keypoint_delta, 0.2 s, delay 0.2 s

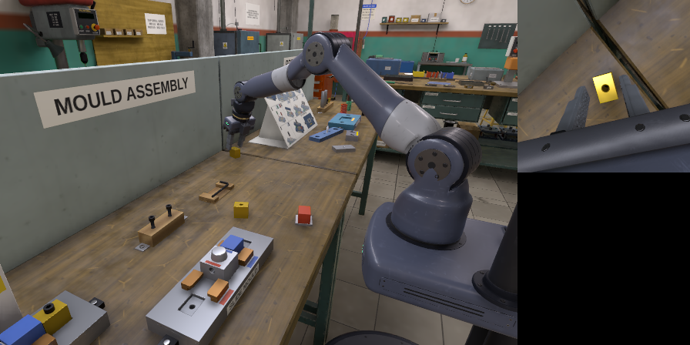R -89 374 1101, -22 94 26, 76 0 65, 42. Base. Camera 423, 0 41 91, 100 -1 0

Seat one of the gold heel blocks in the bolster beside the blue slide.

R500518500533500527469500472 B500500500
